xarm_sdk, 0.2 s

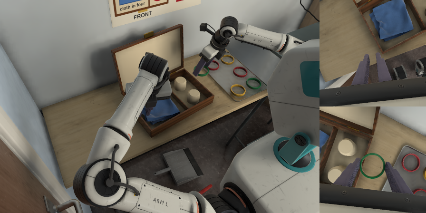R 611 -129 914, 28 9 -95, 31 -95 0, 69. L 453 240 993, 25 2 -97, -25 -96 -9, 19. Base. Camera -22 452 1652, 55 -32 -77, -48 -88 2
right.set_servo_cartesian([611.1, -128.6, 914.1, -179.9, -17.5, 17.8])
right.set_gripper_position(460)
left.set_servo_cartesian([453.3, 240.1, 992.9, -174.9, -13.9, -15.6])
left.set_gripper_position(124)
base.move(0.0, 0.0, 0.0)

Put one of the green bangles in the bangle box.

right.set_servo_cartesian([623.3, -76.4, 911.0, -180.0, -17.9, 8.8])
right.set_gripper_position(420)
left.set_servo_cartesian([453.3, 240.1, 993.0, -175.0, -13.9, -15.6])
base.move(0.0, 0.1, 0.0)
